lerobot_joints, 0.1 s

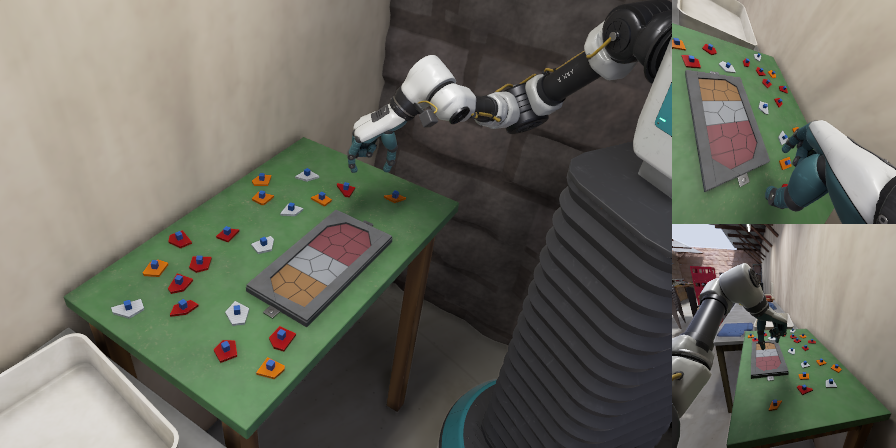R joints -1 40 125 20 -87 37, 417 -381 1022, -1 -3 -100, 95 -32 0, 35, tips 15 11 125, 15 80 126, 6 44 74, -10 40 66, -21 39 60. Torso joints 448. Base. Camera 902 539 1726, -31 -70 -64, -92 38 3
{"j1.pos": -1.1, "j2.pos": 39.6, "j3.pos": 125.0, "j4.pos": 19.6, "j5.pos": -87.3, "j6.pos": 36.5, "grip.pos": 37, "thumb_x.pos": 15.2, "thumb_y.pos": 11.4, "thumb_z.pos": 124.7, "index_x.pos": 15.5, "index_y.pos": 80.1, "index_z.pos": 125.5, "middle_x.pos": 6.0, "middle_y.pos": 43.6, "middle_z.pos": 74.2, "ring_x.pos": -9.7, "ring_y.pos": 40.1, "ring_z.pos": 66.3, "little_x.pos": -21.0, "little_y.pos": 39.0, "little_z.pos": 60.0, "t1.pos": 448.4, "forward.pos": 0.0, "left.pos": 0.0, "turn_left.pos": 0.0}

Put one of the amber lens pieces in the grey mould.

{"j1.pos": -6.8, "j2.pos": 39.6, "j3.pos": 125.6, "j4.pos": 13.1, "j5.pos": -86.7, "j6.pos": 44.7, "grip.pos": 22, "thumb_x.pos": 15.2, "thumb_y.pos": 20.8, "thumb_z.pos": 124.7, "index_x.pos": 15.5, "index_y.pos": 68.0, "index_z.pos": 125.5, "middle_x.pos": 6.1, "middle_y.pos": 43.6, "middle_z.pos": 74.0, "ring_x.pos": -9.8, "ring_y.pos": 40.1, "ring_z.pos": 66.1, "little_x.pos": -20.9, "little_y.pos": 39.1, "little_z.pos": 60.0, "t1.pos": 448.4, "forward.pos": 0.0, "left.pos": 0.0, "turn_left.pos": 0.0}
